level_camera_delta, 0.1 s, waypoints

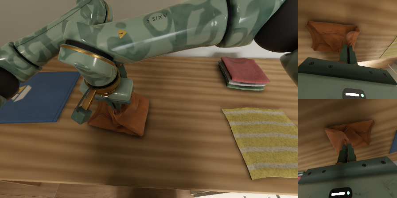R -100 307 232, -4 97 23, -99 -7 12, 5. L -91 305 345, 24 96 -17, 95 -26 -15, 4. Base. Head 3 50. Camera 1250, 0 77 64, 100 0 0

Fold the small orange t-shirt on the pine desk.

R454530509500500500499 L456531510500499501499 B500500500 E499505
